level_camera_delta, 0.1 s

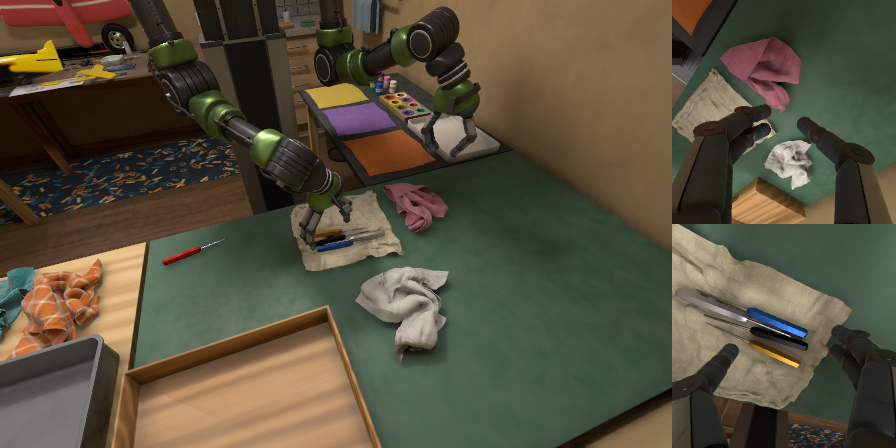R -38 531 525, 1 100 0, -75 0 -67, 102, tips 0 -60 146, 12 59 147, -12 59 147. L 238 378 629, 0 100 0, 85 0 -52, 28, tips 0 23 145, 12 -22 146, -12 -22 147. Base. Camera 600, -3 70 72, 100 4 0

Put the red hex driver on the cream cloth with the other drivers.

R464498488500480501501t500500500i500501500m500500500 L500500500500500500501t500500500i500499500m500500500 B500500500
